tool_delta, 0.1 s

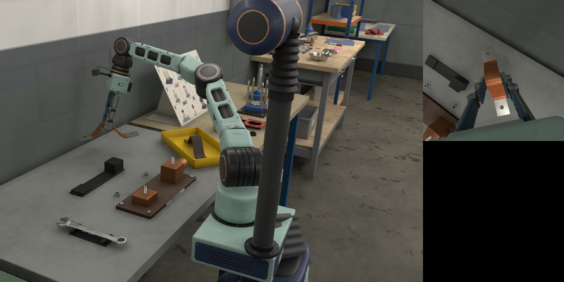R -344 579 1588, -22 96 -17, -39 7 92, 38. Base. Camera 704, 2 37 93, 100 -7 0

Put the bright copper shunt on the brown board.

R500481498498496518490 B500500500
